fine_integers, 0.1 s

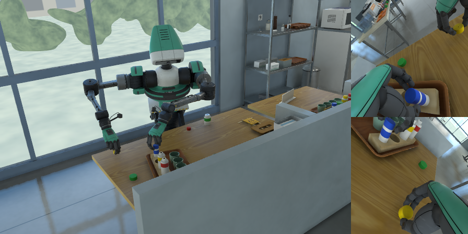R 534 -369 46, 0 -1 -100, 90 43 -1, 21, tips 15 27 124, 24 64 126, 6 63 125, -10 43 56, -22 41 51. L 618 -139 95, 0 1 -100, -63 78 1, 37, tips 16 -19 124, 24 -72 125, 6 -71 125, -10 -42 57, -22 -41 51. Base. Camera 2165 -190 913, -92 10 -39, 13 99 -6
53402,-36864,4559,16762,26511,-151,2141,1507,2704,12421,2394,6380,12571,643,6311,12492,-1000,4331,5571,-2201,4146,5081,61824,-13933,9476,-10451,29560,194,3721,1575,-1946,12440,2402,-7185,12530,621,-7149,12527,-968,-4237,5657,-2211,-4109,5127,0,0,0

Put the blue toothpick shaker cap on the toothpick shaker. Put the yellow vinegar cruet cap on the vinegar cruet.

53405,-36860,4568,16762,26509,-153,694,1683,4200,12020,2260,5537,12339,592,5671,12314,-1011,4355,5558,-2168,4145,5073,61832,-13936,9504,-10451,29558,189,3909,1480,-1929,12441,2400,-7345,12526,619,-7297,12525,-968,-4137,6057,-2111,-3809,5627,1,5,0
